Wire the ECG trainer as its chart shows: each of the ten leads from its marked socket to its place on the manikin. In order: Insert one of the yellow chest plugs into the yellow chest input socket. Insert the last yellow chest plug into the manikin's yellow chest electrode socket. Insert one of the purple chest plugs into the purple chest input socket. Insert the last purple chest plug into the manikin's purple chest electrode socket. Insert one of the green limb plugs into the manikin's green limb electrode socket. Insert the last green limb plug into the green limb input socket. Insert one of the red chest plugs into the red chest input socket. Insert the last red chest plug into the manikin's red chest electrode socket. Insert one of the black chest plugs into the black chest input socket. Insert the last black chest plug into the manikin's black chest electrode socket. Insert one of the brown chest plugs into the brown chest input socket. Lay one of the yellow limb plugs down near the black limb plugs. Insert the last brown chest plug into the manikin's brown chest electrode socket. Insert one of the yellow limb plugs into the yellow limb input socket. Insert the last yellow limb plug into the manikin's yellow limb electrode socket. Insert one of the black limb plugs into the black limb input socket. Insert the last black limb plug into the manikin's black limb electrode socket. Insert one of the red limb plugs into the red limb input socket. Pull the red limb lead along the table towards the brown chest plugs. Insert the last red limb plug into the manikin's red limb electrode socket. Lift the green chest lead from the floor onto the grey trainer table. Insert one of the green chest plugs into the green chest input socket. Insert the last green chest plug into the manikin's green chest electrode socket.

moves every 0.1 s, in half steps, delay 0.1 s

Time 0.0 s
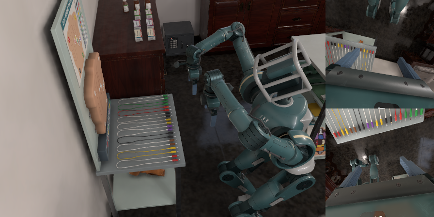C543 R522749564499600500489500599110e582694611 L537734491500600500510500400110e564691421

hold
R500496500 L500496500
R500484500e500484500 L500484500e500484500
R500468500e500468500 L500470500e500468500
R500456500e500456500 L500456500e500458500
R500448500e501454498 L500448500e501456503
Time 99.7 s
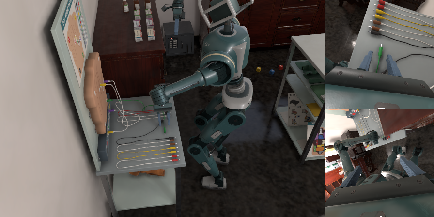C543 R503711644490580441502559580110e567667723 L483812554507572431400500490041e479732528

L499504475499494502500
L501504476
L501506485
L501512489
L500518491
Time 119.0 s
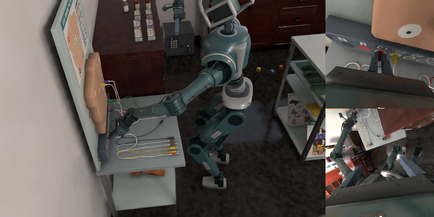C543 R504711644490580441502559580110e567667723 L407803525434575494490500600011e497720497

L496502498501500503500
hold
L496500500499500502500
hold
hold
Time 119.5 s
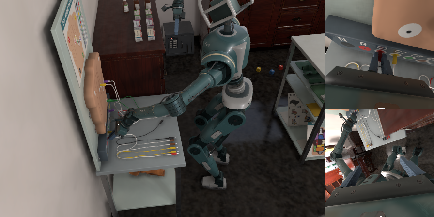C543 R503711644490580441502559580110e567667723 L407803525434575494490500599011e497720496

L500500500500500500500
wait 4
L500500500500500500510
L500500500500500500509
hold
hold
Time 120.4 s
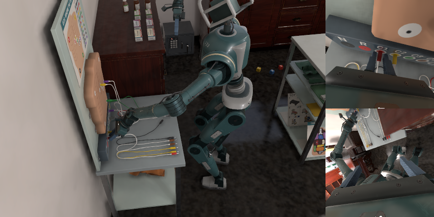C543 R503711644490580441502559580110e567667723 L407803525434575494490500599020e497720496

L504492500499500502500
L515476501500500504500
L535470502
L560478505500500500500
L588486508500500496500
L615486510501500489500
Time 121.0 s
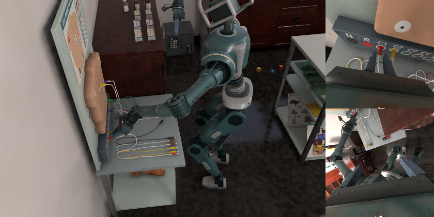C543 R503711644490580441502559580110e567667723 L417798526433574493490500599020e506719488

L632486510503500486500
L634488509503500481500
L635490507504498475500
L635490502504498464500
L632492494510488458500
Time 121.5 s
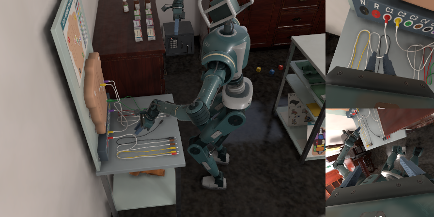C543 R503711644490580441502560580110e567667723 L455794527449586495489499599020e528718478

L621494486519470453500
L604498480526448453500e558506491
L583502477527430455500e538510495
L564504474521418457500e517506497
L552506472514410458500e499504502
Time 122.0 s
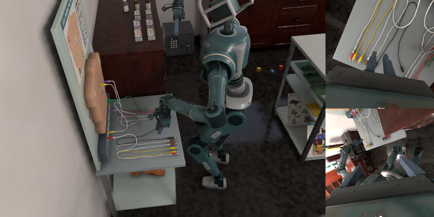C543 R503711644490580441502559580110e567667723 L478793523484599498449493586020e541719475

L540508473509408460500
L531508473503406463500
L526508470495406464500
L522508473489406463500
L517510475484408465500
